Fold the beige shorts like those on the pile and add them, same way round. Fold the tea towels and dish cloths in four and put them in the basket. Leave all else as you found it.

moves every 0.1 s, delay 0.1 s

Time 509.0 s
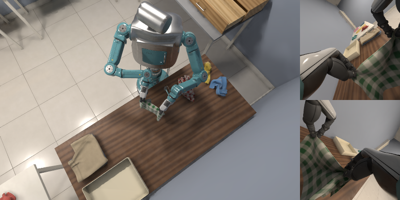C573 R485812343491595469472468409001t515534625i521550626m505550625e426780395 L520811320482595473554532577000t515467625i521454624m507453625e599799390

R485484479495489501500e474484506 L491484494495489502500
R484485478495489500500e474486509 L491485494495489502500
R483486477495489500500 L491486494495489502500i497516492
R483487476495489501500 L490487494495489502500
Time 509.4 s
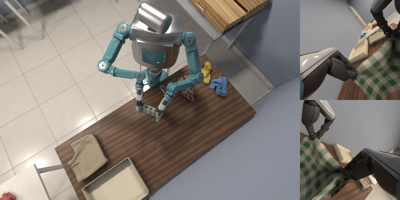C573 R480806335495593463485462409001t516534625i521550626m505550625e415774397 L517805317484592465542538582000t514467625i521454624m507453625e592801388

R483488475495489501500 L489489493496490502500
R482490475495490500500 L490490492496490502500
R485493479496492500500 L492493493496491502500
R489495484497494500500 L494495496497494501500
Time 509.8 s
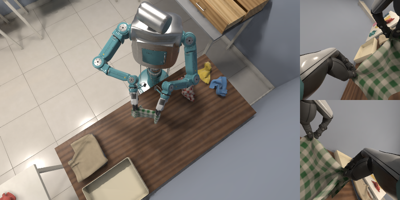C573 R472800323501589455501455411001t516534625i521551626m505550625e407770401 L513800314487589457526545585000t514467625i522454624m507453625e584802386

R494497491498496500500 L497498498498497500500
L499499499
hold
hold
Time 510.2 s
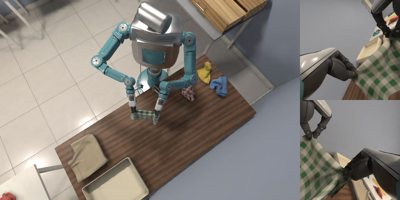C573 R470799319503589454505453412001t516535625i521551626m505550625e404770403 L511799313488588454522547585000t514467625i522454624m507453625e580803386

R500500500
hold
L501501500
hold
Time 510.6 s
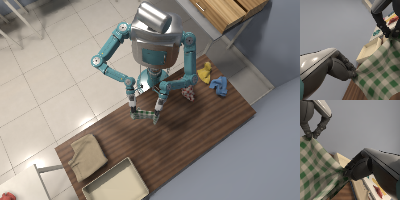C573 R470799319503588454505453412001t516535625i521551626m505550625e404770403 L511799313488588454523547585000t514467625i522454624m507453625e580803386

hold
hold
hold
hold
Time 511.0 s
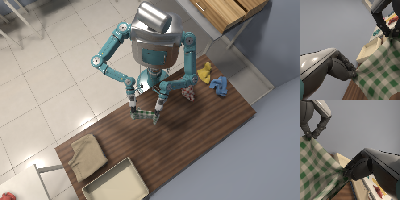C573 R470799319503588454505453412001t516535625i521551626m505550625e404770403 L511799313488588454523547585000t514467625i522454624m507453625e580803386

hold
hold
hold
hold
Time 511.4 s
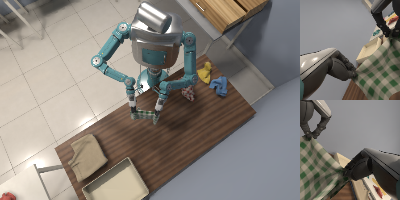C573 R470799319503588454505453412001t516535625i521551626m505550625e404770403 L511799313488588454523547585000t514467625i522454624m507453625e580803386

hold
hold
hold
hold
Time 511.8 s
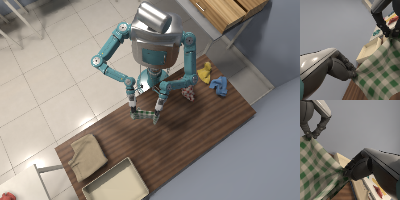C573 R470799319503588454505453412001t516535625i521551626m505550625e404770403 L511799313488588454523547585000t514467625i522454624m507453625e580803386

hold
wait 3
R500500500499500503500
R501500500499499506500e502495497 L500500500500500499500
R502500500498498509500 L500500499500500498500
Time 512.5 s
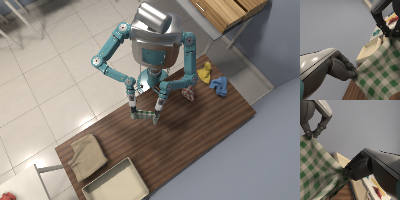C573 R470799319501588453506453412001t516535625i521551626m505550625e405770403 L511799313488588454523547585000t514467625i522454624m507453625e580803386

R501500500498498510500 L500500500499501497500
R501501501498498511500 L500500500499501497500
R501500501498498511500 L500500500499501497500
R501500500498498511500 L500500500500500497500
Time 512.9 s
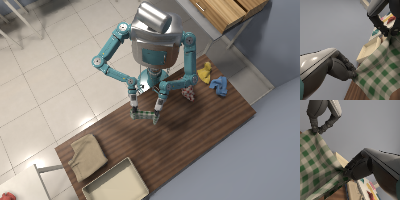C573 R470799319489586450516452414001t517535625i521551626m505550625e406768401 L511799313491588453525547584000t514467625i522454624m507453625e580802385

R501500500498498511500 L500500500500500497500
R500500500498499509500 L500500500499501497500
R500501501499499507500
hold
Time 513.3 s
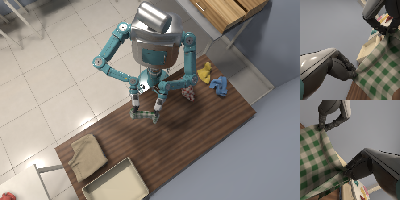C573 R470799319479582447525453416001t517535625i522551626m505550625e408767399 L511799313494588453528547584000t514467625i522454624m507453625e580801385

hold
hold
hold
hold
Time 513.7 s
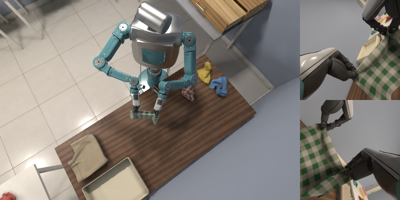C573 R470799320477582447526453416001t517535625i522551626m505550625e409767399 L511799313494588453528547584000t514467625i522454624m507453625e580801385

hold
hold
hold
hold
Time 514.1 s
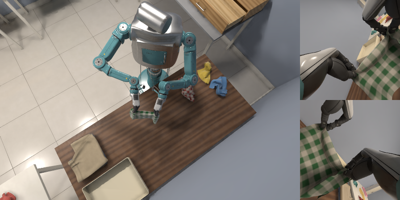C573 R470799320477582447526453416001t517535625i522551626m505550625e409767399 L511799313494588453528547584000t514467625i522454624m507453625e580801385

hold
hold
hold
hold
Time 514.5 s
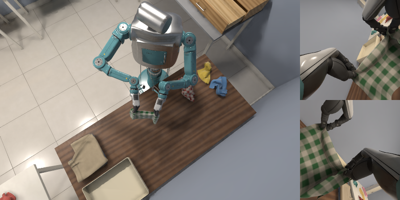C573 R470799320477582447526453416001t517535625i522551626m505550625e409767399 L511799313494588453528547584000t514467625i522454624m507453625e580801385

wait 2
B500499501
B504494505
B512484514
B521473524
R496501497500500500500 B528463532
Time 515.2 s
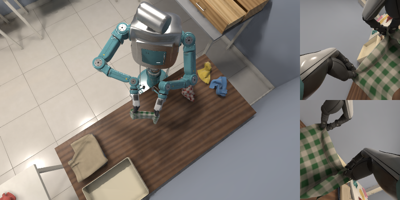C573 R470799318478582447528453416001t517535625i522551626m505550625e407766396 L511799312495588452526547584000t514467625i522454624m507453625e578801384

B533456537
B536453541
B537452542
B536454541
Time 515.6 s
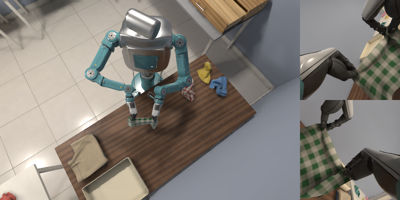C573 R466799302484582444537453420001t517535625i522551626m505550625e395766373 L508799301500588452517547587000t514467625i522454624m507453625e567801381

B532459536
B526467530
B518476522
B510486513
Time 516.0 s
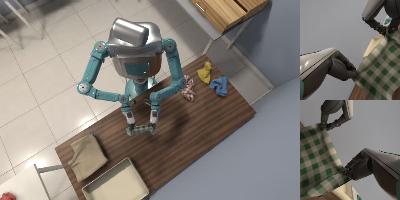C573 R464799286490582443545453424000t517535625i522551626m505550625e386766349 L506799289506588453508547588000t514467625i522454624m507453625e556801376

B504493505
B504490507
B508478515
B514464525
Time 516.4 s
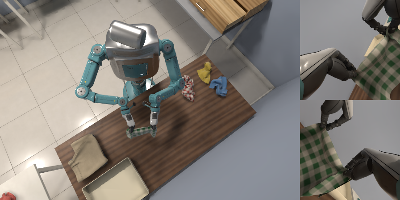C573 R465799283492582443548453426000t517535625i522551626m505550625e384766343 L506799287507588453505547588000t514467625i522454624m507453625e553801375

B519453532
B522446536
B523443538
B523444539
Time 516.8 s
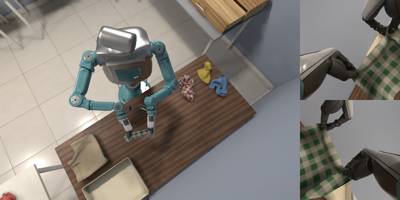C573 R460799273497582442554453430000t518535625i522551626m505550625e375766326 L501799282511588454497547588000t514467625i522454624m507453625e540801373

B522447537
B519454533
B515463526
B511474518
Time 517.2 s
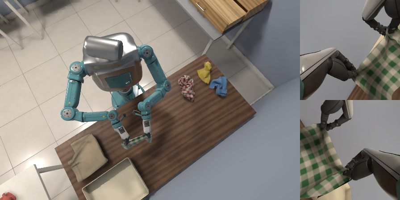C573 R456799261504582442562453437000t518535625i522551626m505550625e366766304 L496799273516588455487547587000t514466625i522454624m507452625e525801369

B505486509
R501500501 B501493505
B501487509
B504473518
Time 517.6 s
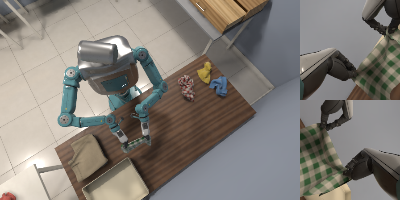C573 R456799257506582443564453439000t518535625i522551626m505550625e363766297 L495799271518588456484547587000t514466625i522454624m507452625e520801367

B506459527
B507449534
B508442539
B509440540
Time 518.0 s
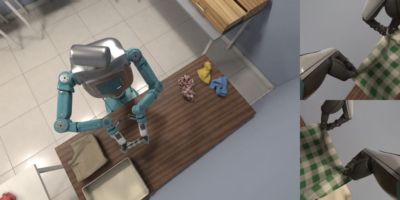C573 R453799252510582443568453444000t518535625i522551626m505550625e358767285 L490799269521588457477547585000t514466625i522454624m507452625e508801367

B509441539
B508446536
B507455531
B505466524
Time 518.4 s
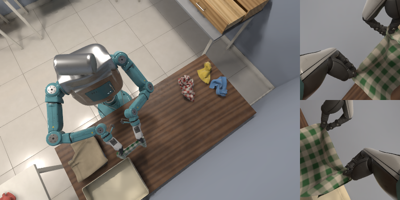C573 R448799244517582445574453453000t518535625i521551626m505550625e350767265 L483799265526588460468547582000t514466625i522454624m507452625e490801365

B503479515
B501491506
B501492500
B503482499
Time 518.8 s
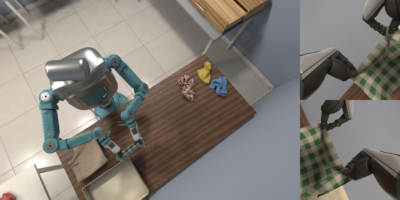C573 R446799240519582446577453456000t518535625i521551626m505550625e348767257 L481799263528588462463547580000t514466625i522454624m507452625e482801363

B506468500
B509456500
B511447500
B512441501
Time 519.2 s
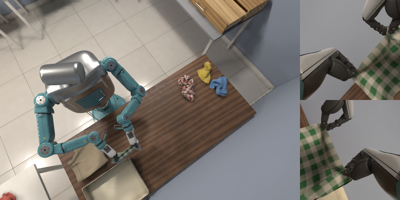C573 R438799232519582445577453456000t518535625i521551626m505550625e339767248 L472799255528588461464547580000t514466625i522454624m507452625e474801354

B512438501
B512439501
B511443500
B510449500
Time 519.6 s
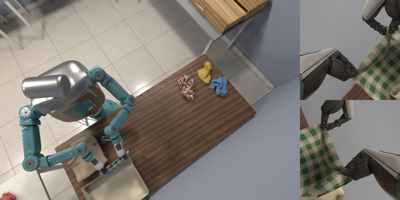C573 R419799212519582446577453457000t518535625i521551626m505550625e320767229 L454799236528588462463547580000t514466625i522454624m507452625e455801335

B508458500
B506469501
B504482500
hold
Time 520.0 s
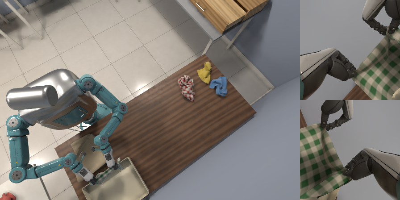C573 R406799199520582446577453457000t518535625i521551626m505550625e306767215 L441799223528588462463547580000t514466625i522454624m507452625e441801322

hold
hold
hold
hold
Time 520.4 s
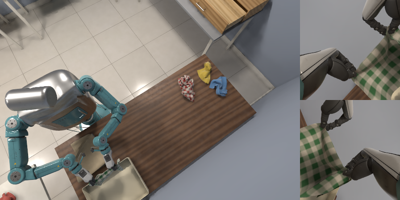C573 R405799198519582446577453457000t518535625i521551626m505550625e306767214 L440799221528588461463547580000t514466625i522454624m507452625e440801320

hold
hold
R500500500 L500500500
hold
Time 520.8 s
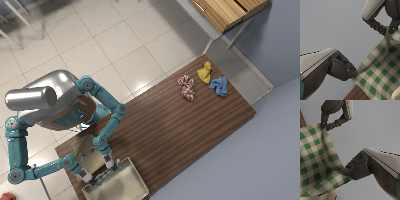C573 R405799198519582446577453457000t518535625i521551626m505550625e306767214 L439799221528588461463547580000t514466625i522454624m507452625e440801320

hold
hold
hold
hold
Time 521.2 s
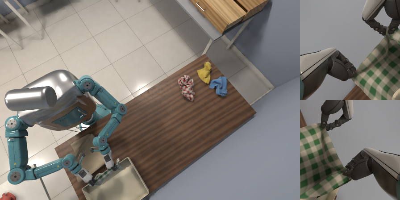C573 R405799198519582446577453456000t518535625i521551626m505550625e306767214 L439799221528588462463547580000t514466625i522454624m507452625e440801320

hold
hold
hold
hold
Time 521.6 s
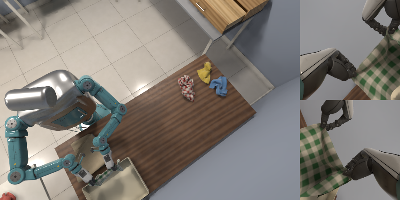C573 R405799198519582446577453456000t518535625i521551626m505550625e306767214 L439799221528588462463547580000t514466625i522454624m507452625e440801320

hold
hold
hold
hold
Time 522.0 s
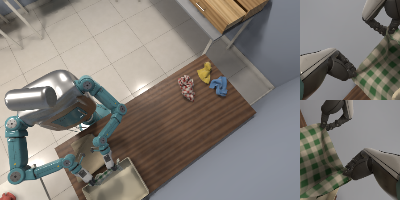C573 R405799198519582446577453456000t518535625i521551626m505550625e306767214 L439799221528588462463547580000t514466625i522454624m507452625e440801320

hold
hold
hold
hold
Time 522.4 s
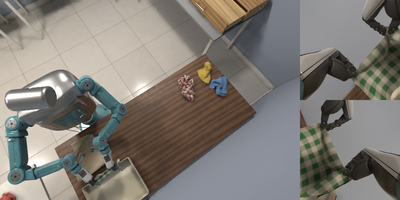C573 R405799198519582446577453456000t518535625i521551626m505550625e306767214 L439799221528588462463547580000t514466625i522454624m507452625e440801320

hold
hold
hold
hold
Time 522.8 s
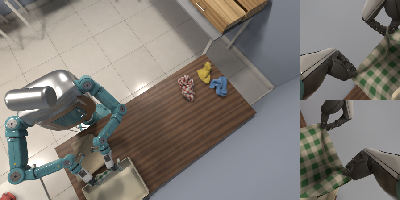C573 R405799198519582446577453456000t518535625i521551626m505550625e306767214 L439799221528588462463547580000t514466625i522454624m507452625e440801320

hold
hold
hold
hold
R506501491499500499500 L506501491498500499500
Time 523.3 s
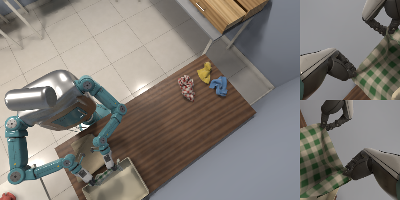C573 R405799198519582446577453456000t518535625i521551626m505550625e306767214 L439799221528588462463547580000t514466625i522454624m507452625e440801320

R512502481498500497500 L513502481497500498500
R519504471497500495500 L519504472495500498500
R523505465497500494500 L523505466494500497500
R525505463497500494500e517505505 L525505463493500497500
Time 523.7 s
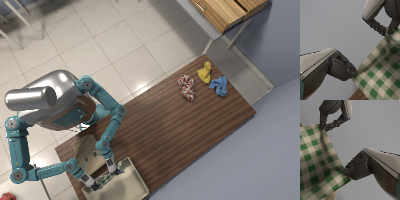C573 R409800191522580444575449457000t518535625i521551626m505550625e308768215 L444800214530586458464551578000t514466625i522454624m507452625e439800318

R525504463496500494500e520504506 L525504463493500497500
R525504463496500494500e522506508 L525504463493500497500
R524505464497500494500e525508510 L524505464493501497500
R519505470497500495500e522507510 L519504470494501497500
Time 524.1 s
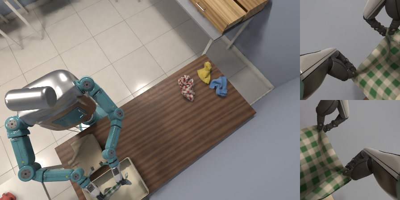C573 R420802175528575440570441460000t518535625i521551626m505550625e316771217 L454802198534580451466559573000t514466625i522454624m507452625e436796310

R514504479497499496500e518506509 L514502478496500498500
R508501489 L507500488
L502500496499500499500
R500500500500500499500 L500500500
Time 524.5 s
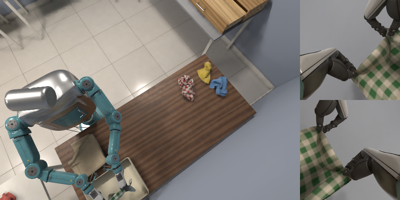C573 R427803165533571438567436462000t518535625i521551626m505550625e324773221 L461803188535577446468564570000t514466625i522454624m507452625e433791304

hold
hold
hold
R501503500e500512502 L500503500e497506500
